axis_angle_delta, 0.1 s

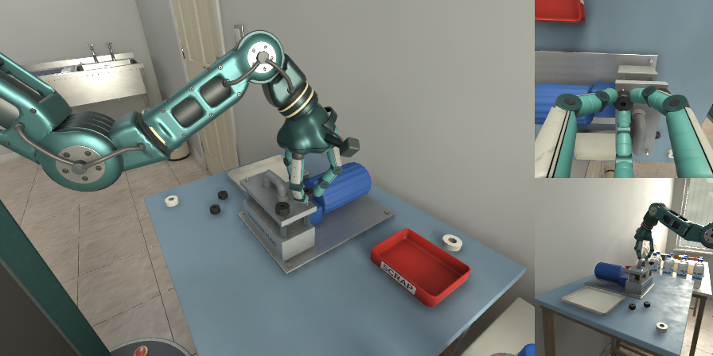R 503 297 147, 1 0 -100, -93 -38 -1, 20, tips 0 -18 152, 15 9 152, -16 9 152. Base. Camera 591 -112 435, -32 79 -52, 94 33 -6

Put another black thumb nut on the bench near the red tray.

position: 0.1 -0.1 0.7; rotation: -0.08 0.42 -0.90 0.1; gripper: 0.5; thumb: 0.0 1.5 -0.7; index: -1.9 -1.0 -1.1; middle: 1.9 -1.1 -1.1
base: 0.0 0.0 0.0
